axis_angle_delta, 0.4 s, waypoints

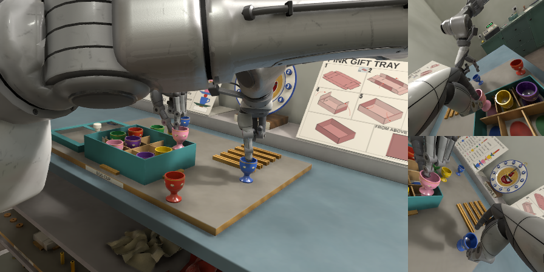R 546 -301 93, 2 -8 -100, 97 22 0, 32, tips 13 18 134, 16 84 135, 7 47 80, -11 43 71. L 548 -102 119, 0 -25 -97, 4 97 -25, 0, tips 17 -43 134, 18 -57 135, 7 -49 68, -11 -46 60. Camera -190 -458 349, 90 33 -29, 36 -93 7

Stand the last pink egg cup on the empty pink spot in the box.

right position: 0.0 0.1 -1.8; rotation: 0.65 0.45 0.62 0.1; gripper: 2.9; thumb: 0.0 0.3 0.0; index: 0.0 -0.3 0.0; middle: -0.1 0.0 0.0; ring: 0.0 0.1 -0.1
left position: 0.0 0.0 -4.2; rotation: -0.91 0.00 0.42 0.1; thumb: 0.0 -0.6 -0.2; index: 0.1 0.6 -0.2; middle: 0.0 0.0 0.0; ring: 0.0 0.1 0.1
